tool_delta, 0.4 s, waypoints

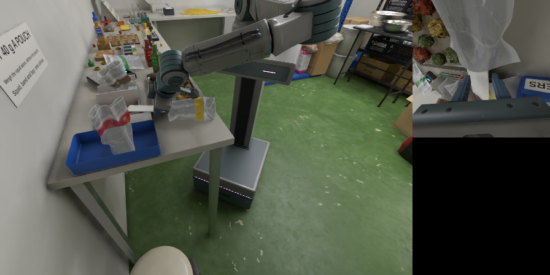R -174 362 575, -41 80 44, 3 50 -86, 42. Base. Camera 1236, 0 66 75, 100 0 0

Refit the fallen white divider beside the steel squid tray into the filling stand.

R500500524500500500500 B500500500
